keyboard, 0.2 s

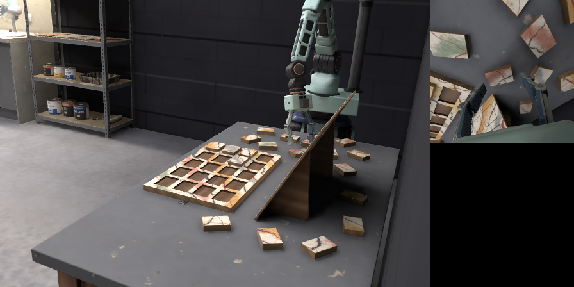R 366 538 1610, 12 95 -29, 92 1 40, 89. Base. Camera 599, 1 33 94, 100 -4 0

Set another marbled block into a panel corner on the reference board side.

> d22 r7 w23 i4 q11 j2
